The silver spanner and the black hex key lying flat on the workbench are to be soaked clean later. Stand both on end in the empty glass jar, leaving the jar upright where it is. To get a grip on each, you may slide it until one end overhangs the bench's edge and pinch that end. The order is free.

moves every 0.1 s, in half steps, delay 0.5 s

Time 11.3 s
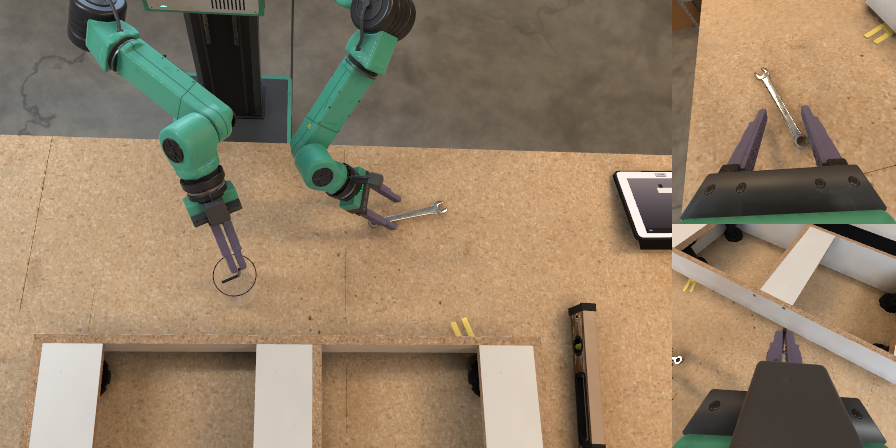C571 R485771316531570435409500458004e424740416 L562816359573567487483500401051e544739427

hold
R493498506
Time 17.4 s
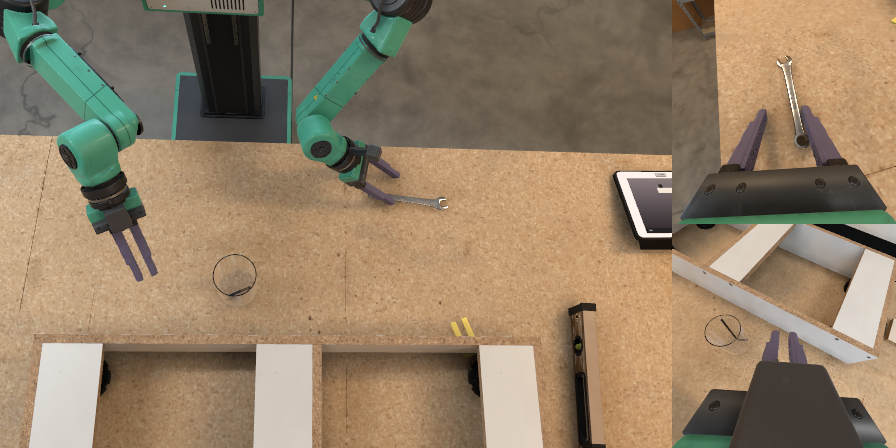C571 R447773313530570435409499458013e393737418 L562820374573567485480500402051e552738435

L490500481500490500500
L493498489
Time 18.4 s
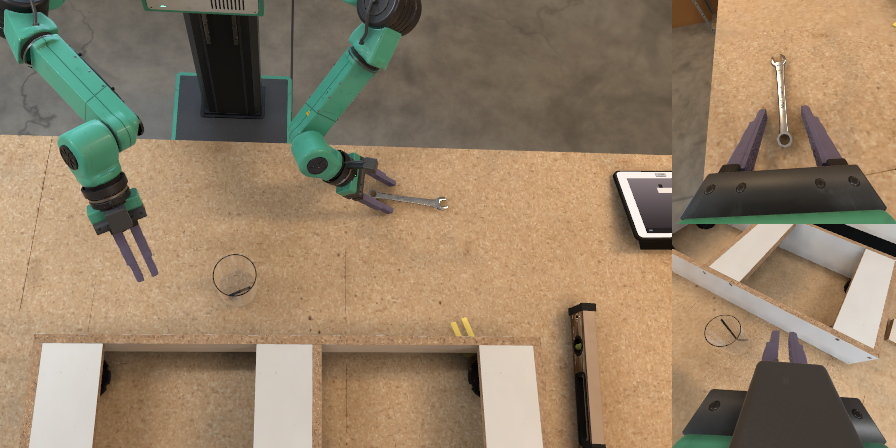C571 R447773313530569435409499458013e393737418 L560820369574567491488500401051e547739429

L499498502500500500486
hold
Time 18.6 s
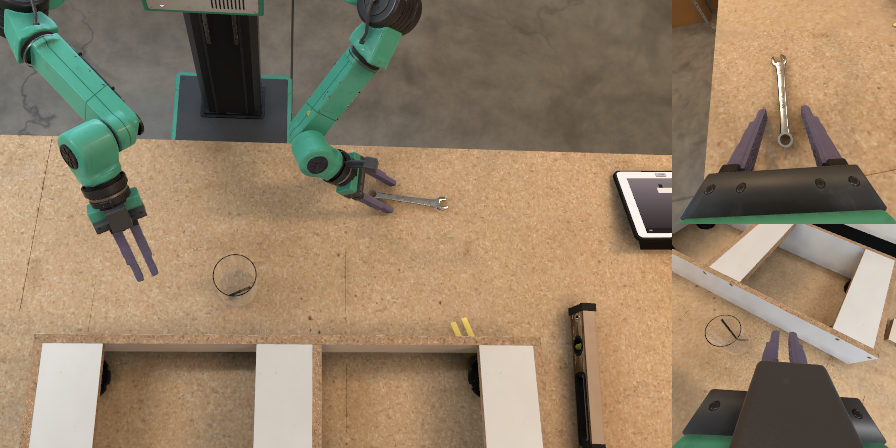C571 R447773313530570435409499458013e393737418 L560820369574567491488500401051e547739429

hold
hold
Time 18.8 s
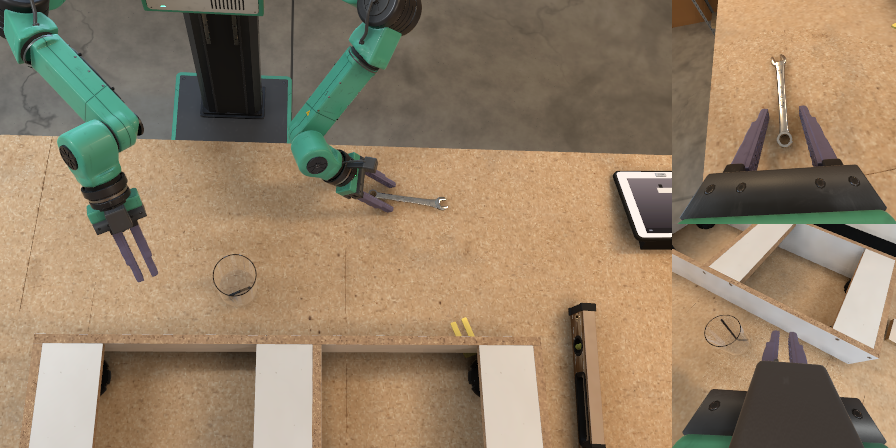C571 R447773313530570435409500458013e393737418 L560820369574567491488499401014e547739429

hold
L499478504
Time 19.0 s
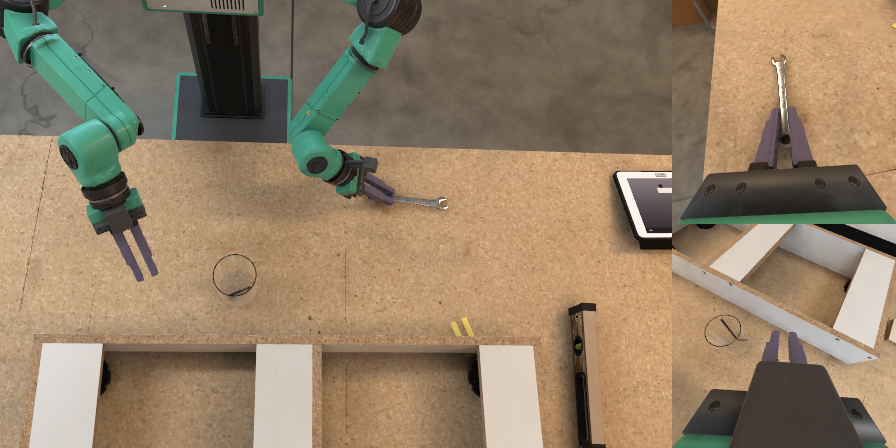C571 R447773313530570435409499458013e393737418 L560820369574567491488500401012e547739429

L497458501499500502500
L491440497493498506500
L484428492488496510500
L472426483481492517500
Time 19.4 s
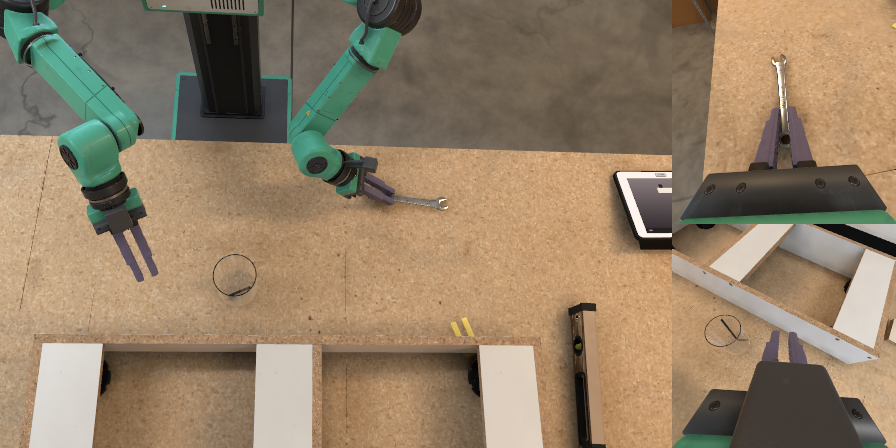C571 R447773313530570435409499458013e393737418 L560820369574567491488500401012e547739429

L466432477475490521500
L461438473473490522500
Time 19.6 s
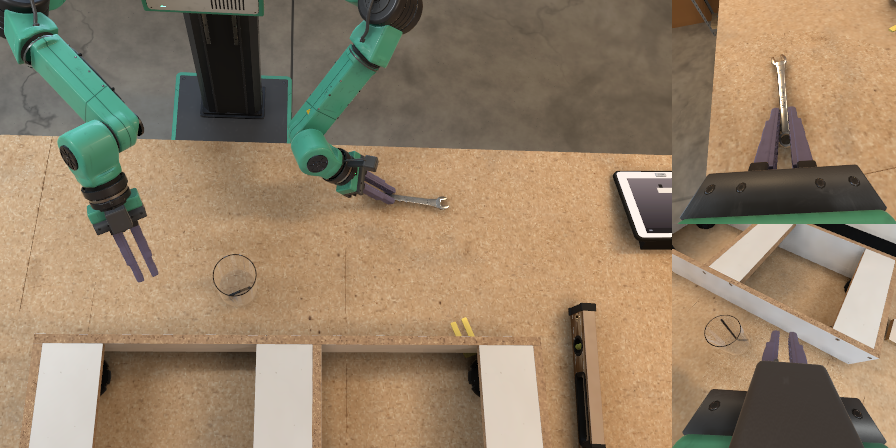C571 R447773313530570435409500458013e393737418 L560816369573567490488499401012e548737431

L461442473472490524500
L461444473474488525500
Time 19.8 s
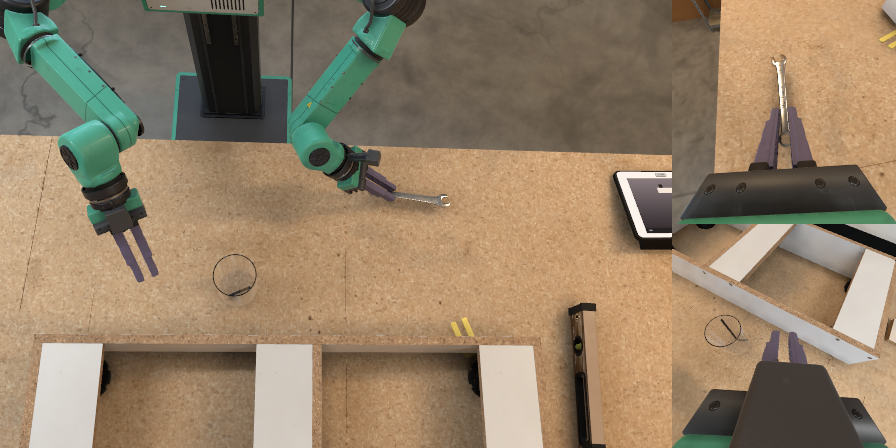C571 R447773313530570435409499458013e393737418 L559809368571570488489494401012e549734434

L461446473475488527500
L460450475475488527500
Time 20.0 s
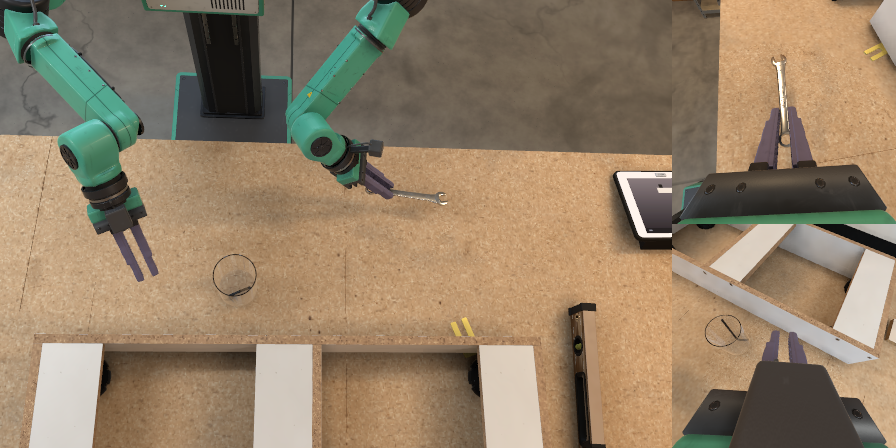C571 R447773313530570435409499458013e393737418 L554800364564575483495482402012e550732436

L460452475477488528500
L460454475479488528500
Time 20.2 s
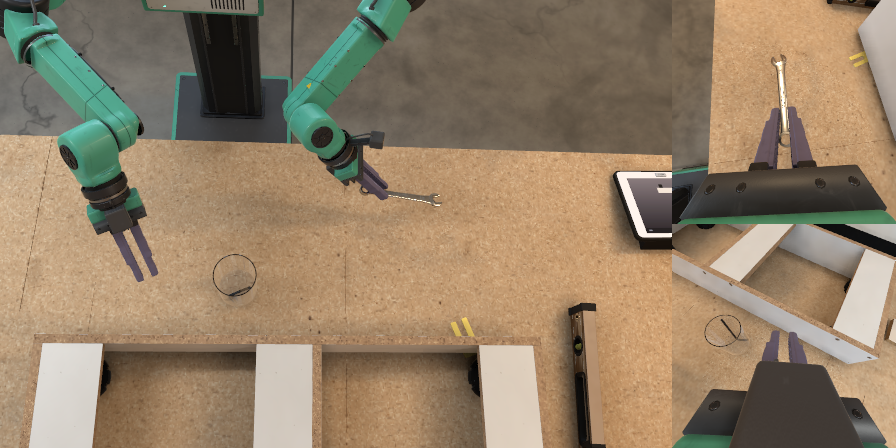C571 R447773313530570435409500458013e393737418 L551796362559578479499474403012e551730438

L461456473479488528500
L461460473481486529500
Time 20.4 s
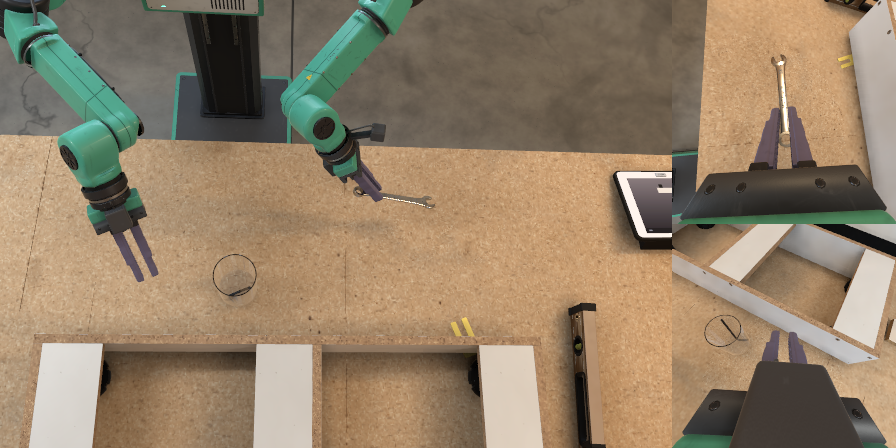C571 R447773313530570435409499458013e393737418 L547790359552581474507466406012e551729439

L460462475480486531500
L460464475482486532500
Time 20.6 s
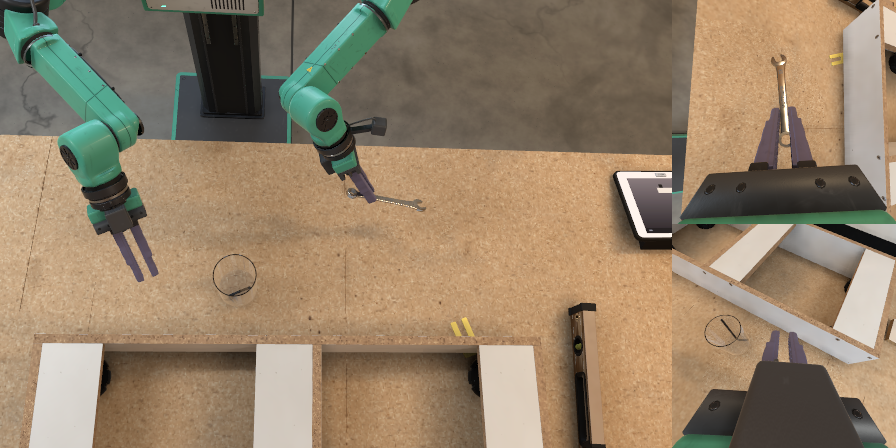C571 R447773313530570435409499458013e393737418 L543785356545584469515459410012e551728440

L460464475484486532500e497506490
L460468475484486532500
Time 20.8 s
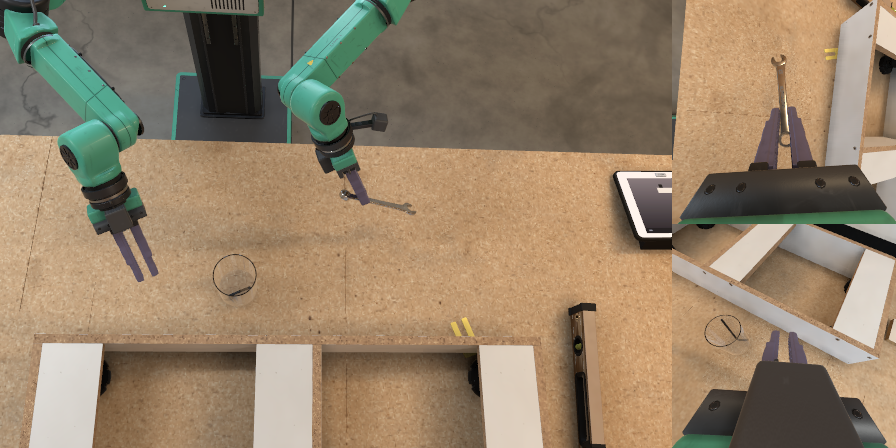C571 R447773313530570435409499458013e393737418 L538780353537586465524455414012e551728441

L460472475486486533500
L460474477488488534500
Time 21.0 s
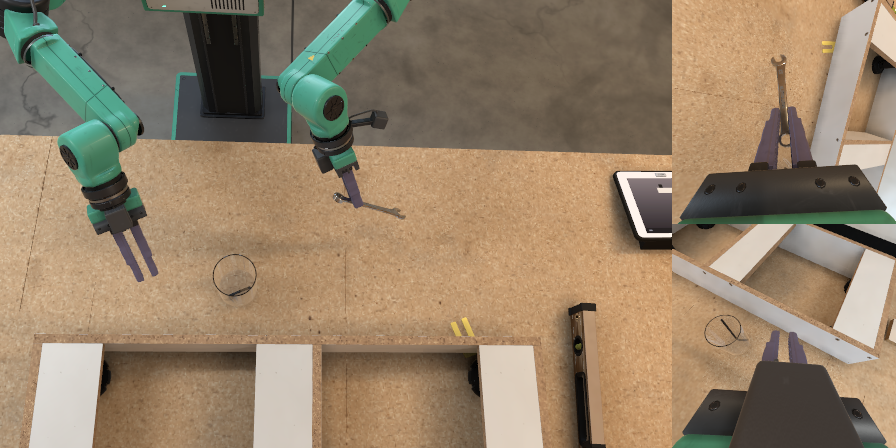C571 R447773313530570435409499458013e393737418 L533776349527587459536452420012e550727441

L460476477488488532500
L460480477490486533500
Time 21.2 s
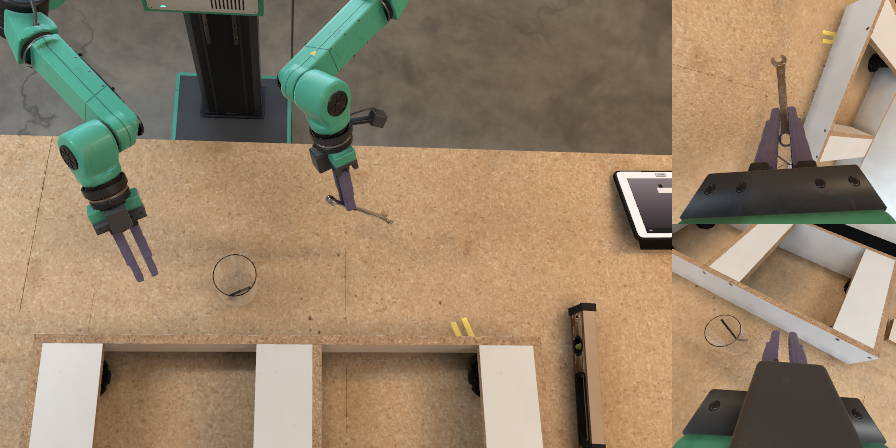C571 R447773313530570435409499458013e393737418 L530773347521588457544452424012e550728440

L458480476491486535500
L460484475491488535500
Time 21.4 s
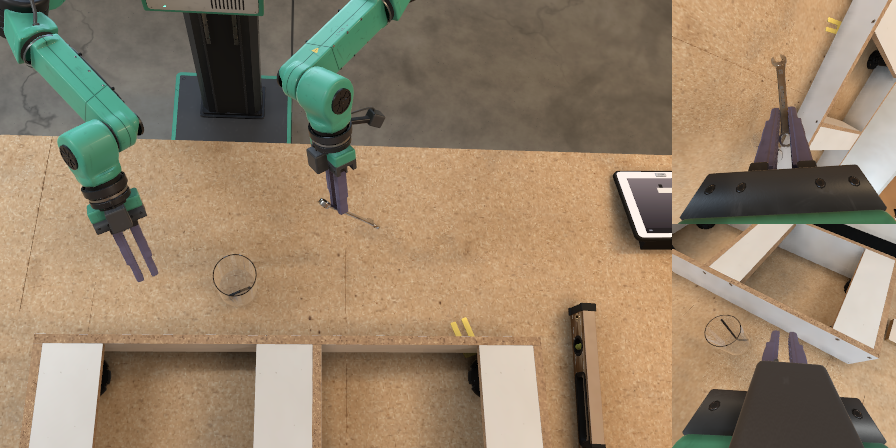C571 R447773313530570435409499458013e393737418 L525769343510587452556456430012e550728439

L460486475493488536500
L460486477495488537500
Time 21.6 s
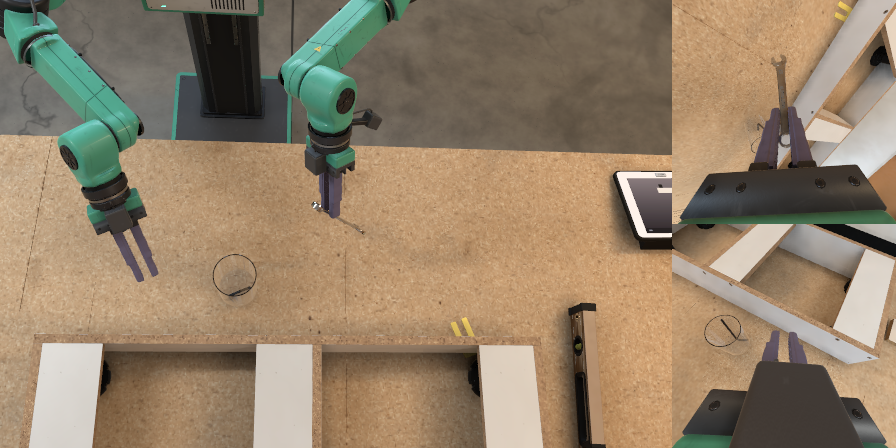C571 R447773313530570435409499458013e393737418 L522768341504587450562459433012e549728439

L459488479495488537500
L460490477497490537500
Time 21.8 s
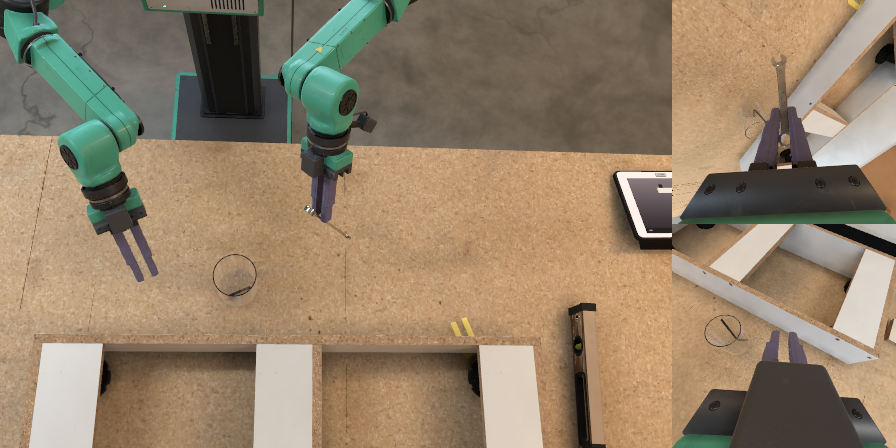C571 R447773313530570435409499458013e393737418 L517766338495585448571466438012e548728438

L461492477498490535500
L461494477500490536500
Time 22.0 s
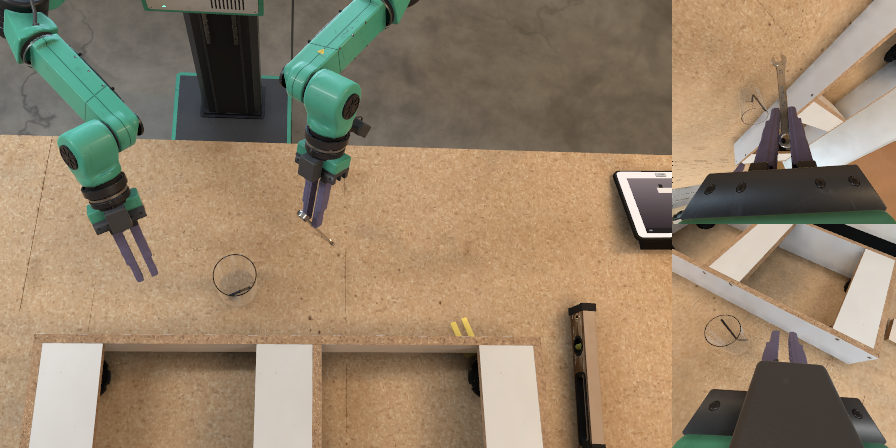C571 R447773313530570435409499458013e393737418 L513765335486583445577474442012e548729437

L461494479501490537500
L461494479503490537500
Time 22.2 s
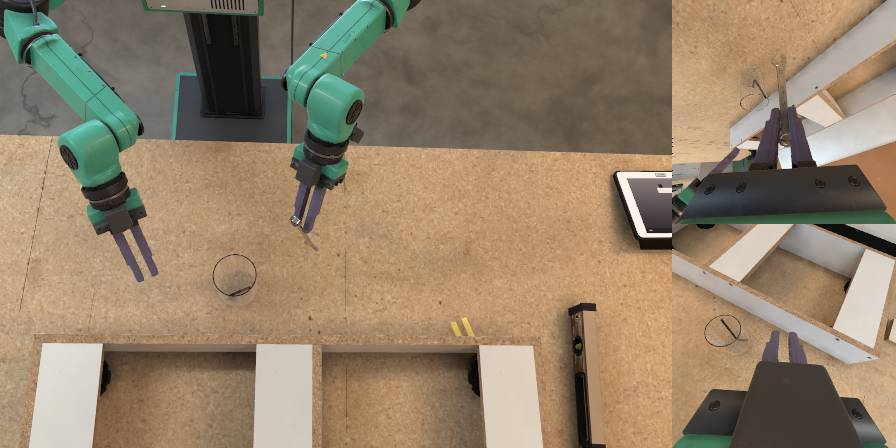C571 R447773313530570435409499458013e393737418 L508763331476578443584487447012e548730436

L459494479503492537500
L461494479504494536500
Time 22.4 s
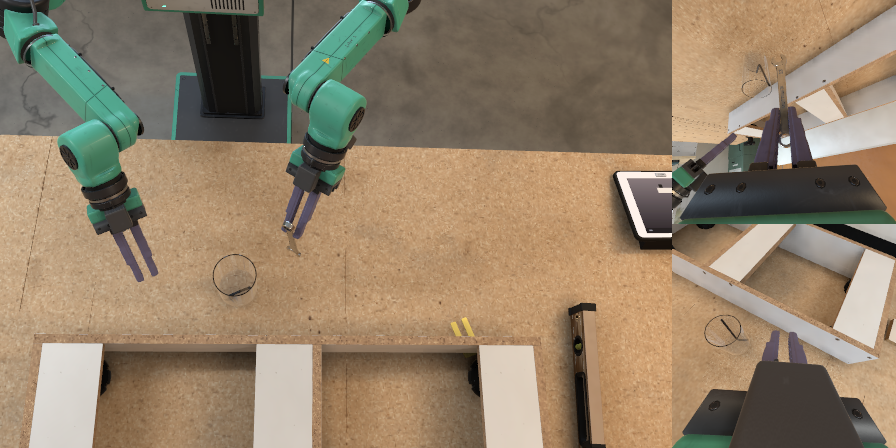C571 R447773313530570435409499458013e393737418 L504763329468575442587499450012e547731434

L466494481503494533500
L471494485502494529500
